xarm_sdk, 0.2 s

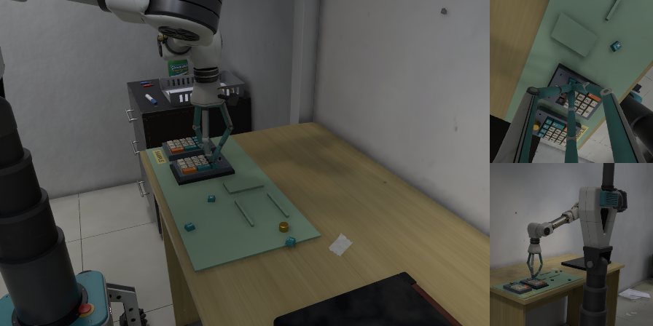R 483 -59 56, 1 -1 -100, -100 1 -1, 0, tips 0 -5 200, 5 3 200, -5 3 200. Base. Camera 222 -960 528, 32 82 -47, 93 -37 -2
arm.set_servo_cartesian([482.7, -58.6, 55.9, -179.6, -0.3, -90.6])
arm.set_gripper_position(0)
arm.move_thumb(0.0, -5.5, 199.8)
arm.move_index(4.9, 3.1, 200.4)
arm.move_middle(-5.0, 3.1, 200.4)
base.move(0.0, 0.0, 0.0)

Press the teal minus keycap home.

arm.set_servo_cartesian([486.2, -64.7, 49.2, -179.6, -0.2, -90.7])
arm.move_thumb(0.0, -1.1, 198.1)
arm.move_index(-3.7, -1.8, 197.7)
arm.move_middle(2.4, -1.4, 197.5)
base.move(0.2, -0.1, 0.0)
